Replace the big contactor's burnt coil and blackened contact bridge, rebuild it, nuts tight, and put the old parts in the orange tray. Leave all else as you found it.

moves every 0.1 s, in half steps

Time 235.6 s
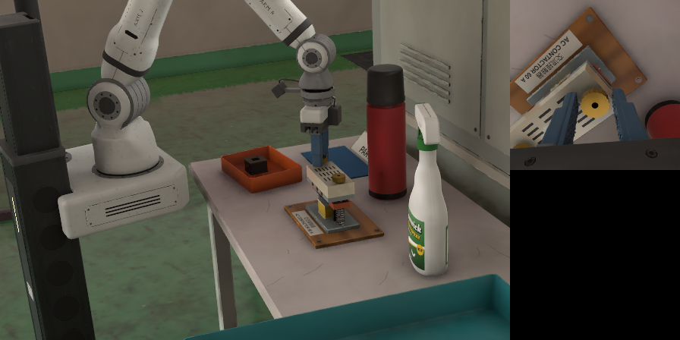C521 R523658673500600500525500597034e458536693

R500498500500380500500
R500500500501380502500
R498500501501380502500
R500500500500380500500
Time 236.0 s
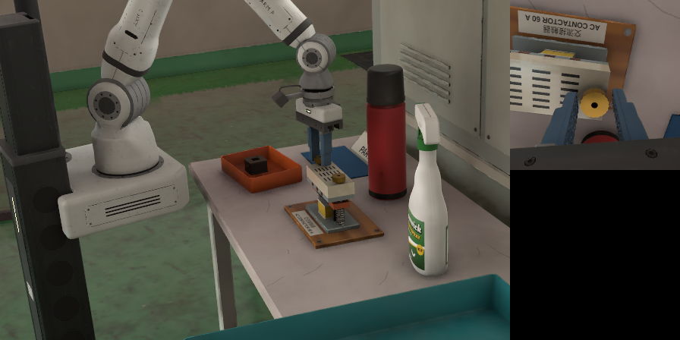C521 R523658673500600500444500583034e458536693

R499498498502382499500
R500500500500382500500
R500500500500380500500
R500500500500380500500
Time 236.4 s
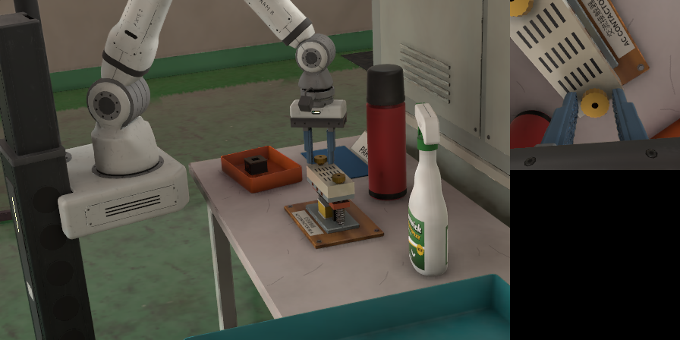C521 R523658673500600500401500515034e458536694

R500498500501380502500
R500498500501380502500
R500500500502388499500
R500500500502428499500
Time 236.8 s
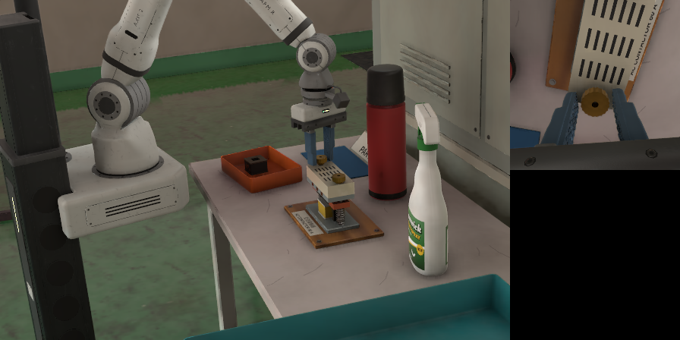C521 R523658673500600500422500437034e458536694

R500500500500470500500
R500500500
hold
hold
